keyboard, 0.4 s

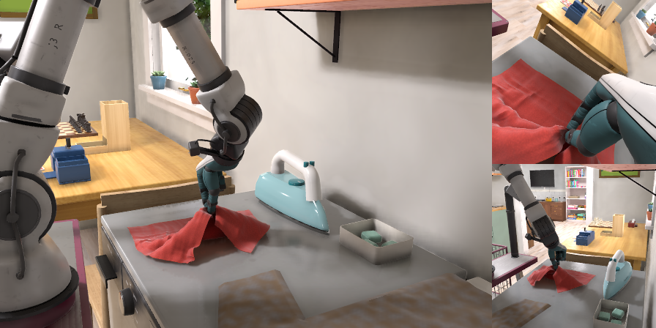R -73 360 935, 0 100 0, -41 0 91, 0, tips 15 41 122, 17 54 124, 7 45 63, -10 43 56. Camera 1288, 0 27 96, 100 -1 0

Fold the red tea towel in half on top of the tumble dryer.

> a24 f9 w52
